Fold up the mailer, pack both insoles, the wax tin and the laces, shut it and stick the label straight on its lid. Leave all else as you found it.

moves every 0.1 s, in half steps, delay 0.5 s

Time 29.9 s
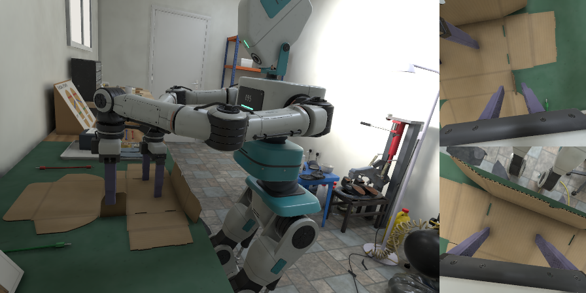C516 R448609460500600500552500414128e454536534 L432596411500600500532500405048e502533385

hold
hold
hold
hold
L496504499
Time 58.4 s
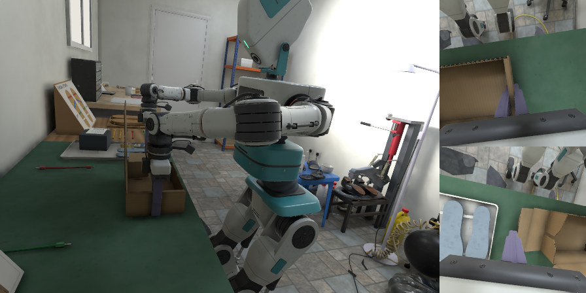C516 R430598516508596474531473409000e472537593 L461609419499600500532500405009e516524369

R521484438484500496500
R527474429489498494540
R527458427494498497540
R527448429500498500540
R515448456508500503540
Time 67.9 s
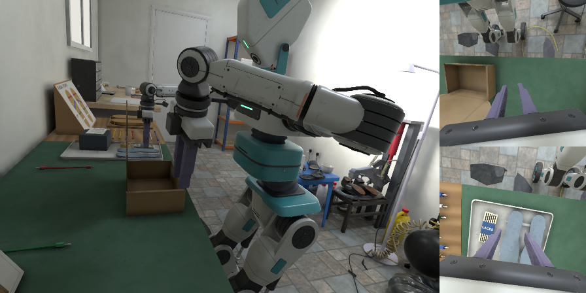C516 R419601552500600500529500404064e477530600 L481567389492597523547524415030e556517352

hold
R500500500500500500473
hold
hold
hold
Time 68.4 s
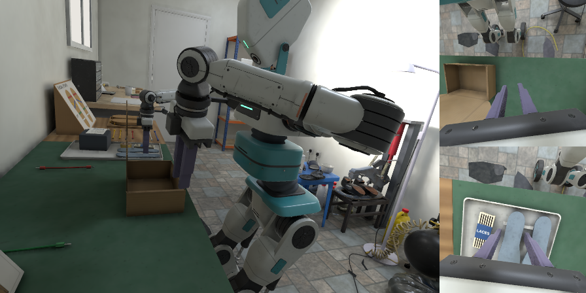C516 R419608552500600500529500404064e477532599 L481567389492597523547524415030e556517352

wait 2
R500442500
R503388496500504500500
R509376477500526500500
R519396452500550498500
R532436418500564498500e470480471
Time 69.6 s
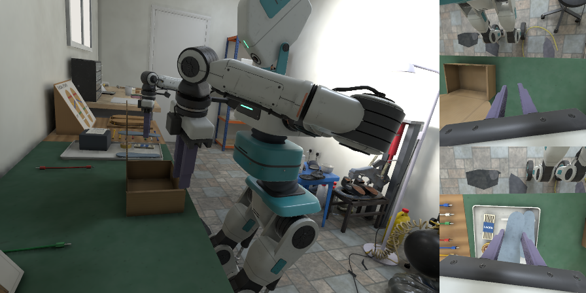C516 R421584547500600500510500400047e475527598 L481567389492597523547524415030e556517352

R546500377498570500500
R544500377498570500500e461492405
R542502377498566500500e468490400
R542502377498556500500e475494393
R542502377498534500500e484496388
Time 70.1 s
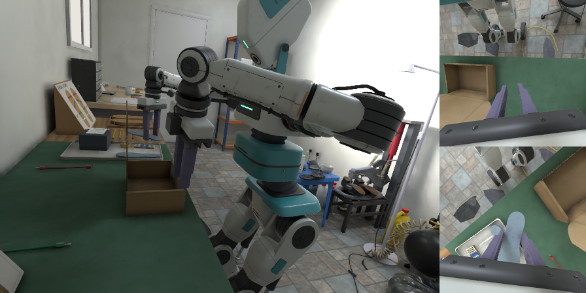C516 R434581515500600501446500416047e463525583 L481567389493597523547524415030e556516352

R542502377e493496384
R542502377e503494381
R540508379498500502500
R534532390
R527562411
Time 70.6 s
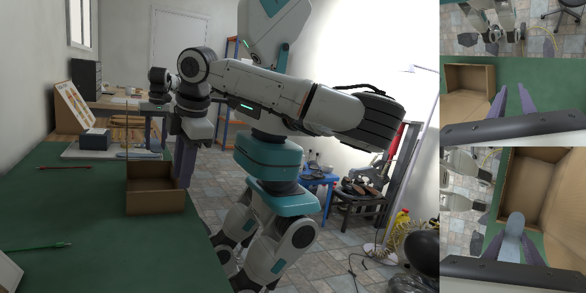C516 R446581481500600501407501463047e453523555 L481568389493597523547524415030e556516352

R515598450
R504614484
R498584500
R495544503
R498526502
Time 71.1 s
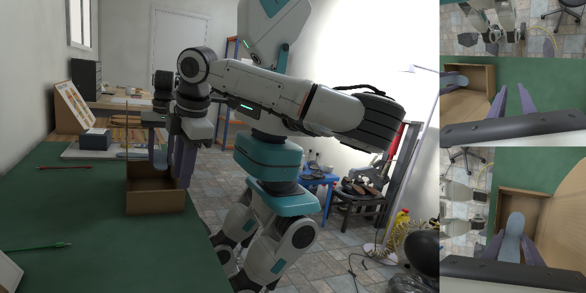C516 R457584448500600501405500468047e455523522 L481568389493597523547524415030e556516352

R500522502500500500511
R500512500
R500504500
hold
hold
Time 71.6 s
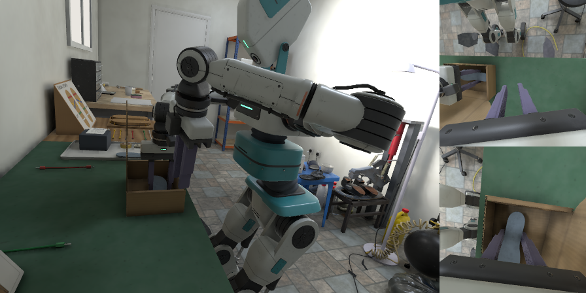C516 R460606441500600500405500468047e457534517 L481567389492597523547524415030e556516352

hold
R500490500
R498446500
R497398504
R495382518
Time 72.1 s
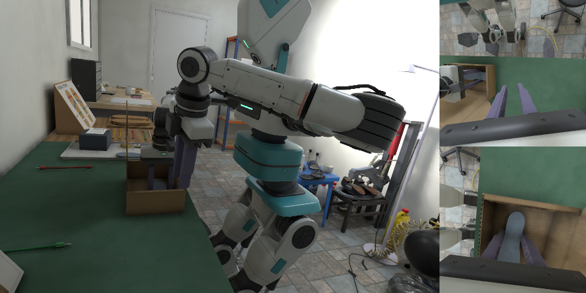C516 R460609442500600500405500468058e458535517 L481567389492597523547524415030e556516352

R489394537500494500505
R475434573500474500500
R464474606502452498500
R460494619502442498500
R460500619502440500500
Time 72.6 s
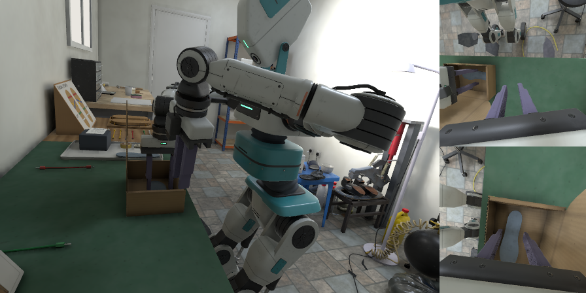C516 R459597442500600500405500468058e457529517 L481568389493597523547524415030e556516352

R460502619502440500500
R458504621502440498500
R456508621502440498500
R453512616502442500500
R445520611502442500500
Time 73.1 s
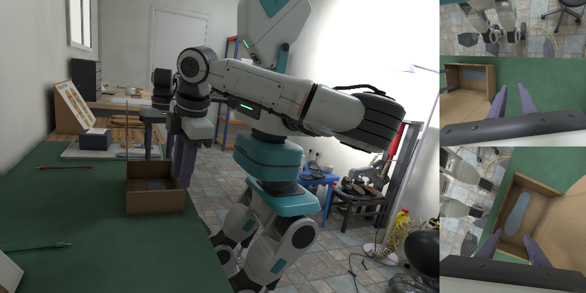C516 R452581463500600499419499441063e453522539 L481567389492597523547524415030e556516352

R440528606502440498500
R436532604502440500500
R435530602502442502500
R442528591502452500500
R452524576502464500500
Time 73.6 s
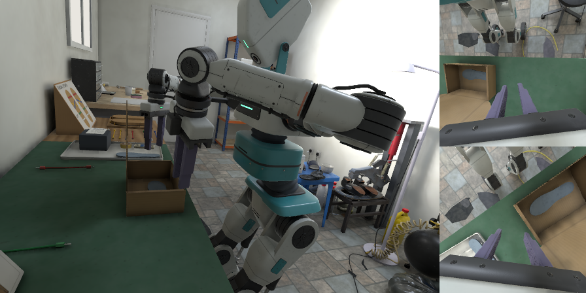C516 R438583499499600499469499405063e459526574 L481567389492597523547524415030e557516352

R466518554502480502500
R479510535
R489504519
hold
hold
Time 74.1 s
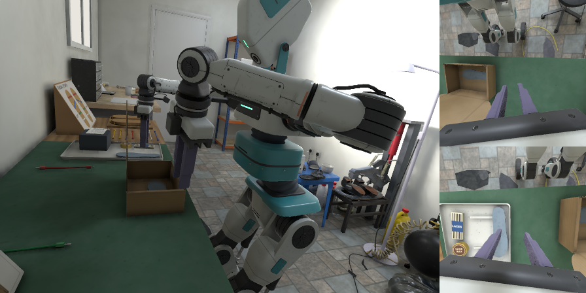C516 R422591526501600499519499402063e466529588 L481567389492597523547524415030e557516352

hold
hold
R490526497500500500503
R482548495
R486552496
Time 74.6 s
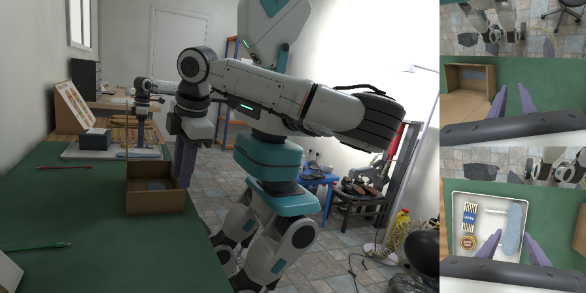C516 R418593533500600500524500403063e468529589 L481567389492597523547524415030e556516352

R492544499
R496532499e497502495
R498522500e498500498
R497510504
R498504512
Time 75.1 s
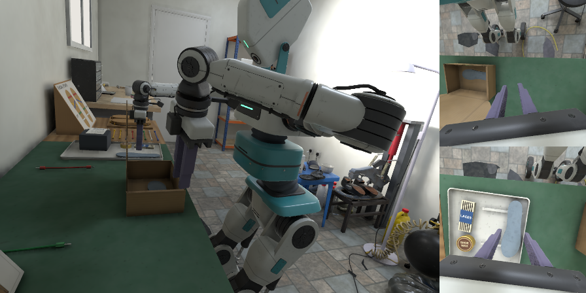C516 R416598532500600500525500403063e467531588 L481567389492597523547524415030e556516352

R495502518
R496504516
R499510510
R500512502
hold
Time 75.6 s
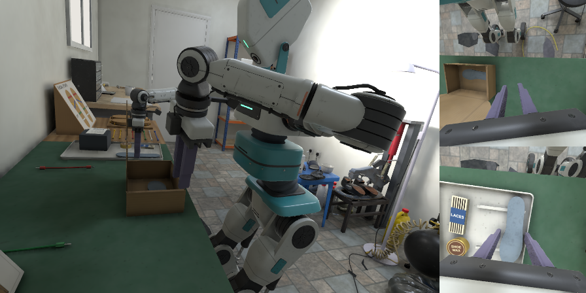C516 R415606532500600500525500403066e467533587 L481567389492597523547524415030e556516352

R500502500
R500500500500500500478
hold
hold
hold
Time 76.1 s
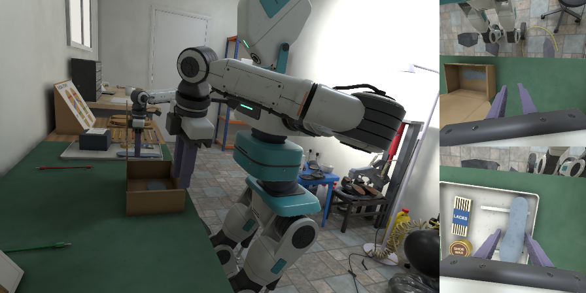C516 R414608535500600500524500403066e467534588 L481568389492597523547524415030e556516352

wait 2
R500446500
R502396498500506500500
R512380486500532500500
R525396469500560498500
R547432440500572498500
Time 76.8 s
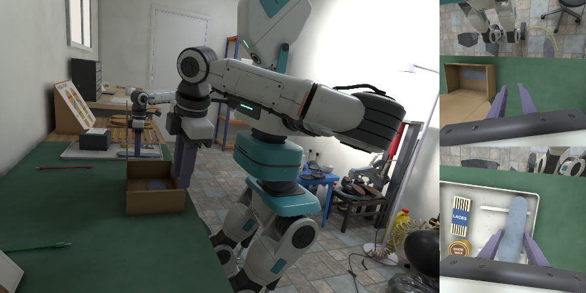C516 R414608535500600500524500403057e467534588 L481567389492597523547524415030e556516352

R567470415500574498500
R575490404500574498500e477490464 Le500502500
R575496402498576498500
R569498399498576500500
R560500394498574500500
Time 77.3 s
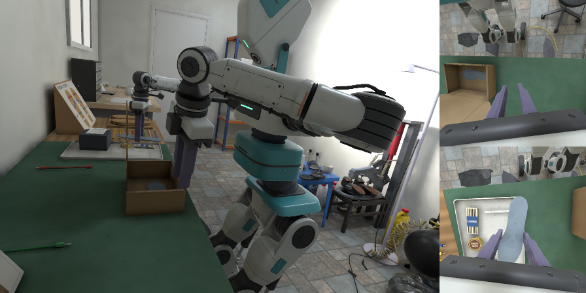C516 R418583530499600500493500400057e466526587 L481567389493597523547524415030e556516352

R551500388498574498500
R543502385498572498500
R540502382498550500500
R540504382498526502500e485488395
R539504384e493488394
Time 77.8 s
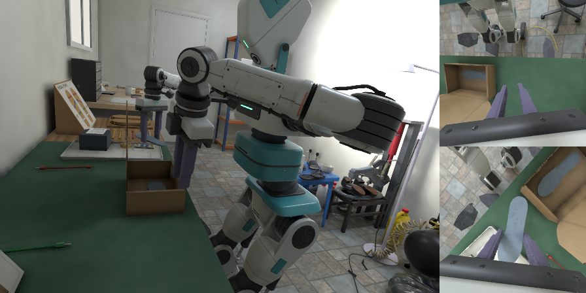C516 R437580503499600501430500429057e458524572 L481567389493597523547524415030e556516352

R539506386
R533530398498500500500
R527560415
R515592452
R504606484498500502500
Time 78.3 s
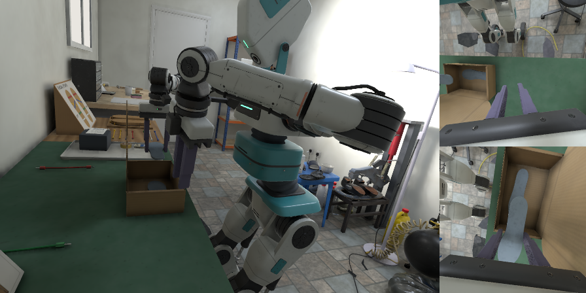C516 R448581475500600501406500467057e453522549 L481568389493597523547524415030e556516352

R498580500
R498542502
R498524502
R500522500500500500511
R500514500
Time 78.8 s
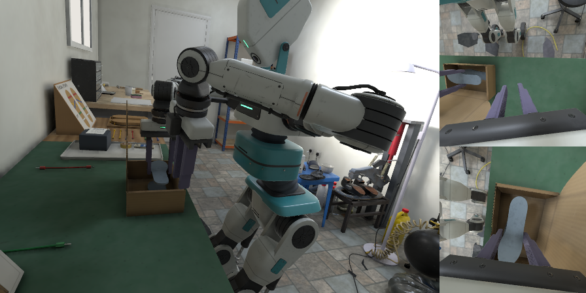C516 R457597450500600501405500468057e455531525 L481568388493597523547524415030e556516352

hold
hold
R500490502
R500446500
R497400504
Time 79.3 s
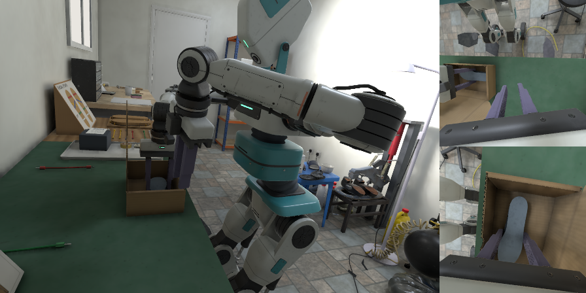C516 R457607450500600500405500468057e455534525 L481567389492597523547524415030e556516352

R493386519
R486400542
R475438577502494500500
R464476606504488503504
R460498619506482503500
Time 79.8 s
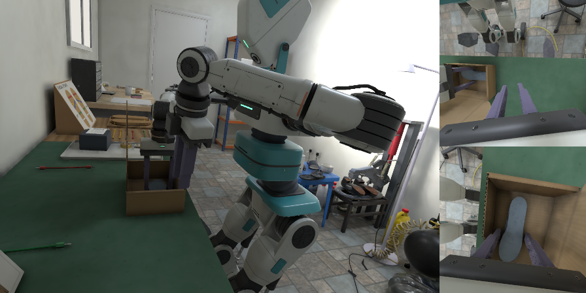C516 R457603450500600500405500468068e455532525 L481568389493597523547524415030e556516352

R460502619508476503500
R458504619509474505500
R454504619509476505500
R445508613507476505500
R438514608507476505500
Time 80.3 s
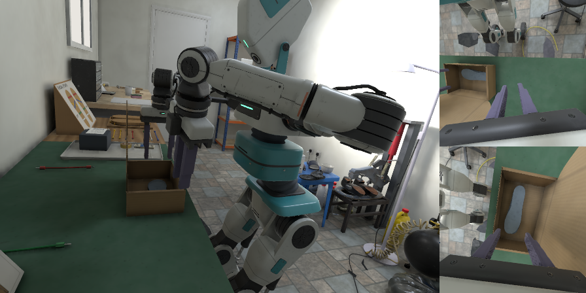C516 R451581466498600500407498464068e452522541 L481568389492597523547524415030e557516352

R432516605509476505500
R430516603509476505500
R429518601507474505500
R428518603507474507500
R428516603509476507500
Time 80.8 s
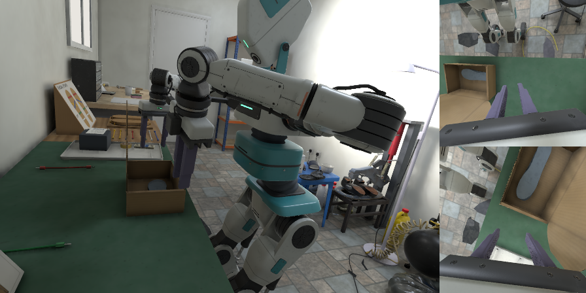C516 R438582498493600505418497443072e457523569 L481567389492597523547524415030e557516352

R429516601509476507500
R429518601507476507500e525500536
R429516599507476507500e524500530
R437512588505480507500e517504521
R449512573503486505500e510504514
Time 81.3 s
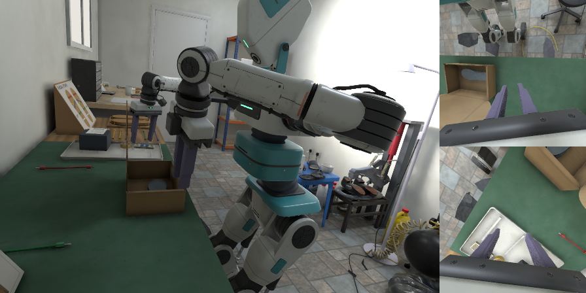C516 R417587530485598510436497424072e467525589 L481567389492597523547524415030e557516352

R462508553
R475504535
R487502516
hold
hold
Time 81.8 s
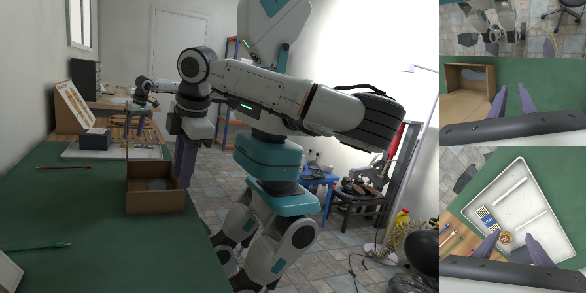C516 R399592556478597511453499412072e473526596 L481568389492597523547524415030e556516352

R500500500502500500500
hold
R498504500
R493528503
R489552508
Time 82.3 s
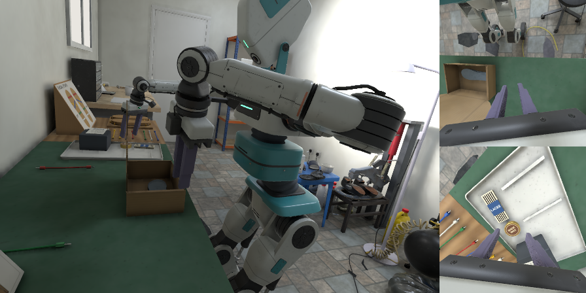C516 R394593563477597511454499411072e473526596 L481567389492597523547524415030e556516352

R489558508
R489548504
R492534503
R493522503
R498510502
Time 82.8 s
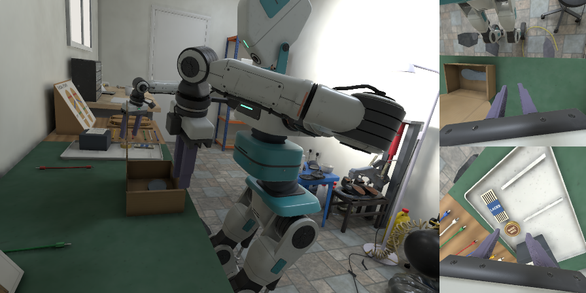C516 R393595563477597512454500411072e472527595 L481567389492597523547524415030e556516352

hold
hold
R500500500500500500470
hold
hold
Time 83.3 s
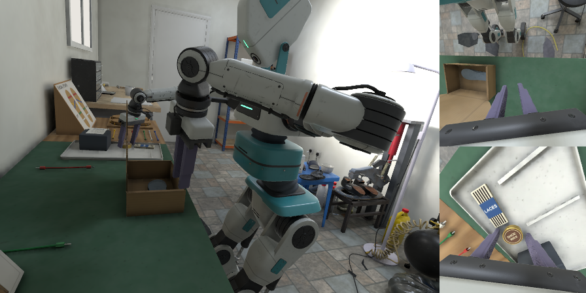C516 R391607565477597512454500411072e471531593 L481567389492597523547524415030e556516352

hold
hold
hold
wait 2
R513448494
R526396486
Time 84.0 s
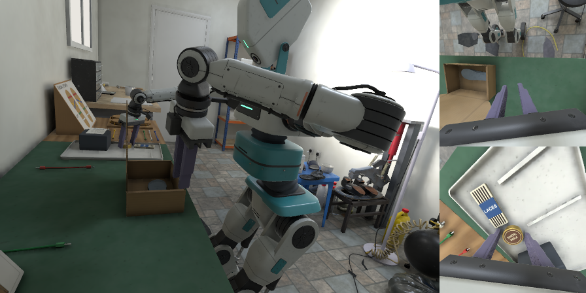C516 R391607565477597512454500411055e471531593 L481567389492597523547524415030e556516352

R539382471500492500500
R549400455500482500500
R561436428500474498500
R572470408500470498500e504486503
R576490396500470498500e493492493
R576496394498470498500e486496486
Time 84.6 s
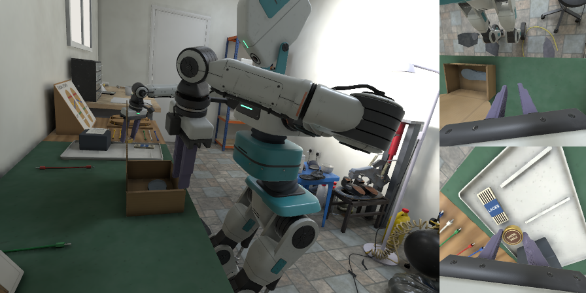C516 R394593562476596512455500411054e474526597 L481567389492597523547524415030e556516352

R578498394498468498500e483494481
R579498392498468498500
R578498394500468498500
R576498394500468500500
R567498389498468500500
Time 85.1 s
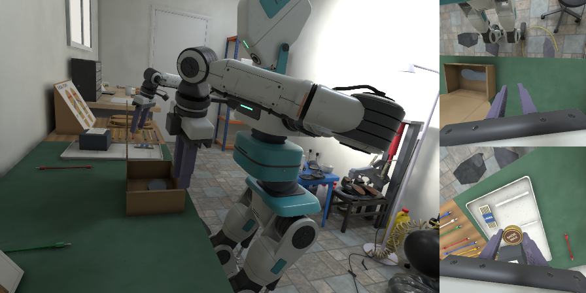C516 R410581543474596506476500403054e474523597 L481567389493597523547524415030e556516352

R556498383498468498500e453488418
R542500379500468498500
R530502375500472500500
R527502373498482500500
R525502374
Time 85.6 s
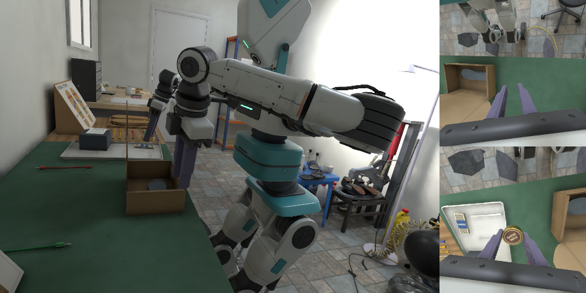C516 R432581514473596499506500400054e466522588 L481567389493597523547524415030e556516352

R523502374
R523502374
R523500374
R522506378
R512530389
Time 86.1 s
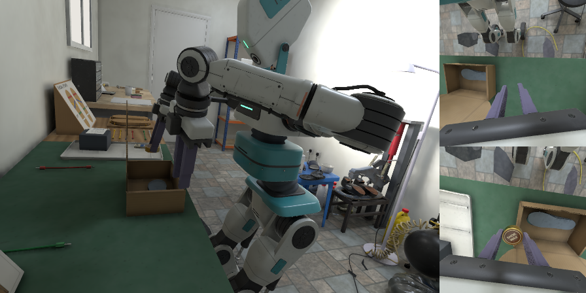C516 R443581480476597493532501405054e454520560 L481567389493597523547524415030e556517352

R500560407
R482592443
R471606476
R477578493
R486542498
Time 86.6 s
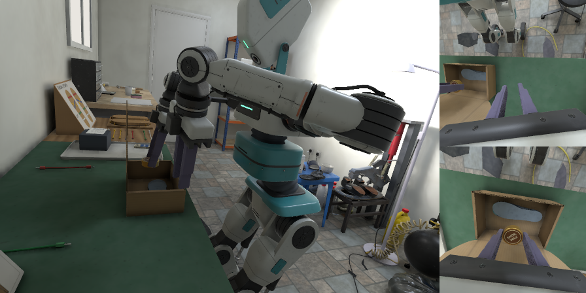C516 R450583442476597493532501405054e456521519 L481567389492597523547524415030e556517352

R492524501
R492522501500500500511
R494514501
hold
hold
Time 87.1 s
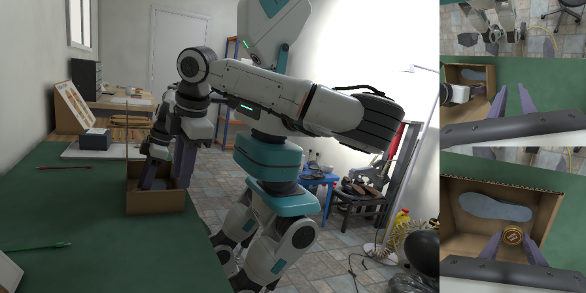C516 R447603431476597492532500405054e459531511 L481568389493597523547524415030e556517352

hold
hold
R502490502
R513444506
R525396512
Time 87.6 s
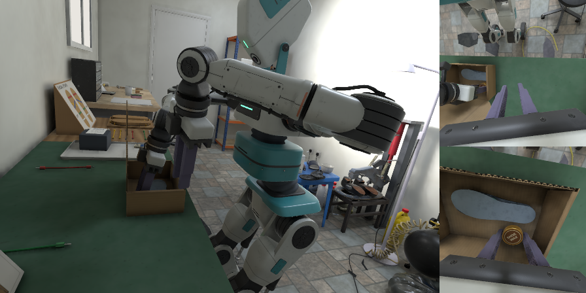C516 R445608431476597492532500405065e460533511 L481567389492597523547524415030e556517352

R523384534
R516400559500502500500
R496440594500514500500
R478478622500528498540
R470498633501542496540
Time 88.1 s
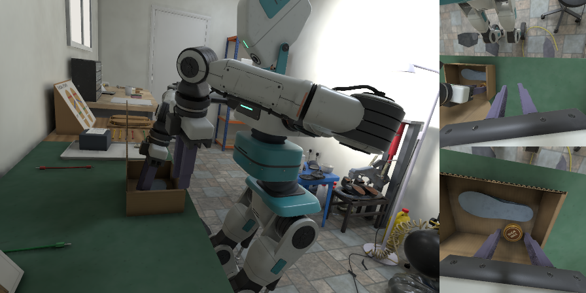C516 R448596432475597491532500405065e458527513 L481568389493597523547524415030e556517352

R468502635501554496540
R470502637503558496540
R470502637503558496540
R468506637501560496535
R464510634500560498500
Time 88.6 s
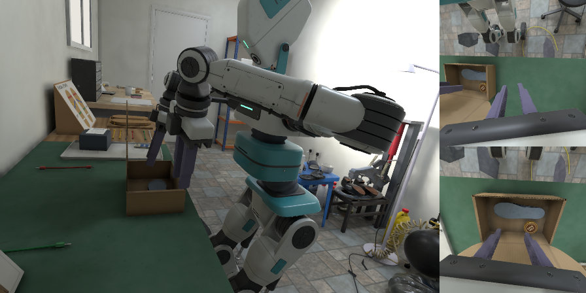C516 R447581455474596494518498402065e454519531 L481567389492597523547524415030e556517352

R462514632500558498500
R459516629503556496500
R457518627501556496500
R457520627500558498500
R457520627500556498500
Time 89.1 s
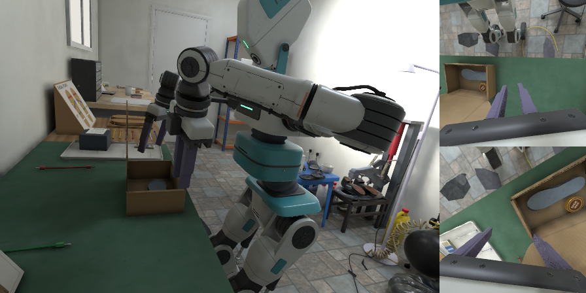C516 R438582492477597506464497407115e454520560 L481567389492597523547524415030e556517352

R457520625500556498500
R457518625500556500500e536504546
R458518621502554500500e531500537
R464516608502542500500
R470514591500528500500
